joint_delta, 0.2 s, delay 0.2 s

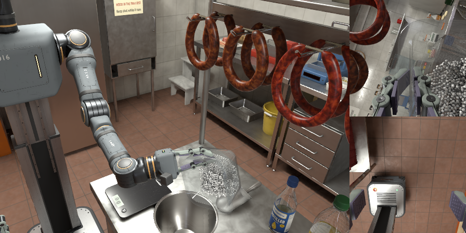R joints 56 0 60 0 -116 0, 643 -216 240, 0 0 -100, 0 -100 0, 106. L joints 49 -7 43 -102 -72 -161, 729 361 326, 39 91 13, 33 -1 -94, 12. Torso joints 871. Camera 1192 -67 823, -71 48 -51, 55 83 2

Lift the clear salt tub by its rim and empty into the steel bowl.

R499501503501499500501 L483493473396542527488
